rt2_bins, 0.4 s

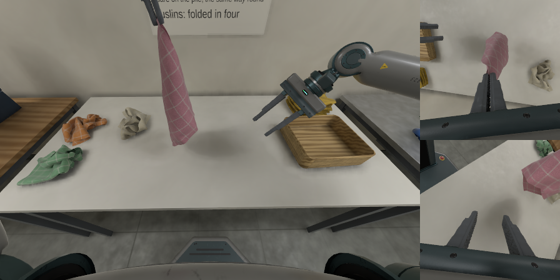R 500 -184 231, -5 62 -79, 75 54 38, 55. L 561 121 512, 13 -14 -98, -21 96 -17, 3. Base. Head 0 49. Camera 133 -1 575, 66 0 -75, 0 -100 0

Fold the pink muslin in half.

0 129 130 128 130 131 127 145 128 127 128 131 126 120 243 128 128 128 128 128
